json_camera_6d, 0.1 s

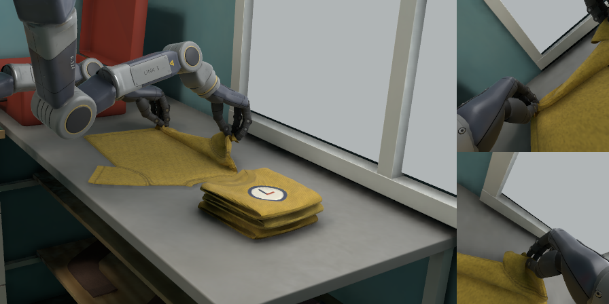R 6 -44 1544, 7 92 40, 87 -25 43, 0, tips 16 41 123, 22 56 126, 4 55 125, -13 51 122, -28 53 109. L -177 -75 1725, 32 81 50, -81 50 -29, 0, tips 16 -49 121, 21 -57 126, 3 -52 124, -12 -48 122, -28 -50 109. Base. Camera 527, 5 -94 -33
{"right": {"position": [0.006, -0.044, 1.544], "rotation": [-0.490, -0.314, 0.813, 0.869, -0.252, 0.426], "gripper": 0.000, "thumb": [0.016, 0.041, 0.123], "index": [0.022, 0.056, 0.126], "middle": [0.004, 0.055, 0.125], "ring": [-0.013, 0.051, 0.122], "little": [-0.028, 0.053, 0.109]}, "left": {"position": [-0.177, -0.075, 1.725], "rotation": [0.487, 0.310, -0.817, -0.813, 0.504, -0.293], "gripper": 0.000, "thumb": [0.016, -0.049, 0.121], "index": [0.021, -0.057, 0.126], "middle": [0.003, -0.052, 0.124], "ring": [-0.012, -0.048, 0.122], "little": [-0.028, -0.050, 0.109]}, "base": [0.000, 0.000, 0.000]}

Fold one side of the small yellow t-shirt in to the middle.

{"right": {"position": [0.010, -0.044, 1.547], "rotation": [-0.490, -0.316, 0.813, 0.870, -0.244, 0.430], "gripper": 0.000, "thumb": [0.016, 0.047, 0.120], "index": [0.021, 0.050, 0.123], "middle": [0.004, 0.055, 0.124], "ring": [-0.013, 0.051, 0.122], "little": [-0.027, 0.053, 0.109]}, "left": {"position": [-0.176, -0.075, 1.725], "rotation": [0.487, 0.310, -0.817, -0.812, 0.504, -0.293], "gripper": 0.000, "thumb": [0.021, -0.079, 0.101], "index": [0.019, -0.031, 0.113], "middle": [0.005, -0.042, 0.119], "ring": [-0.012, -0.048, 0.122], "little": [-0.027, -0.051, 0.109]}, "base": [0.000, 0.000, 0.000]}
